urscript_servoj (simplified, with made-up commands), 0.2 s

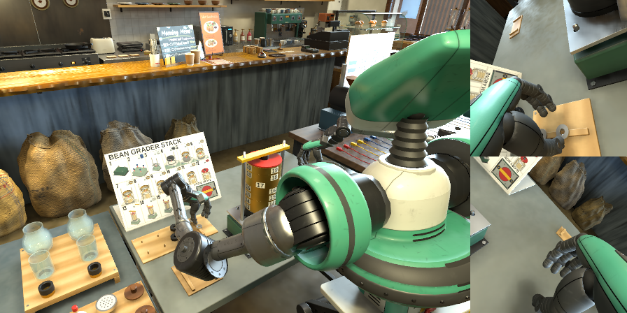R joints 84 57 -79 108 66 -59 29, 549 -163 201, -1 -1 -100, 91 43 -1, 40, tips 15 19 125, 21 74 125, 4 74 125, -13 75 122, -27 77 109. L joints 43 37 -24 70 73 -72 -56, 582 278 59, 0 0 -100, -53 85 0, 37, tips 15 -21 125, 24 -73 126, 6 -73 125, -10 -40 66, -21 -39 59. Torso joints 235. Base. Camera -316 529 790, 82 -35 -45, -39 -92 1
right: servoj([1.4650, 0.9985, -1.3850, 1.8804, 1.1433, -1.0214, 0.5093])
right: rq_move(149)
right: set_thumb([0.015, 0.019, 0.125])
right: set_index([0.021, 0.074, 0.125])
right: set_middle([0.004, 0.074, 0.125])
right: set_ring([-0.013, 0.075, 0.122])
right: set_little([-0.027, 0.077, 0.109])
left: servoj([0.7518, 0.6456, -0.4259, 1.2149, 1.2805, -1.2604, -0.9782])
left: rq_move(158)
left: set_thumb([0.015, -0.021, 0.125])
left: set_index([0.024, -0.073, 0.126])
left: set_middle([0.006, -0.073, 0.125])
left: set_ring([-0.010, -0.040, 0.066])
left: set_little([-0.021, -0.039, 0.059])
set_torso([0.235])
set_base([0.000, 0.000, 0.0000])

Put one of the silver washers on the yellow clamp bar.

right: servoj([1.4656, 0.9974, -1.3850, 1.8795, 1.1434, -1.0221, 0.5095])
right: set_middle([0.004, 0.074, 0.126])
right: set_little([-0.027, 0.076, 0.109])
left: servoj([0.7518, 0.6238, -0.4308, 1.1498, 1.2837, -1.2378, -1.0387])
left: set_index([0.024, -0.073, 0.125])
left: set_middle([0.006, -0.073, 0.126])
set_base([0.000, 0.000, -0.0004])
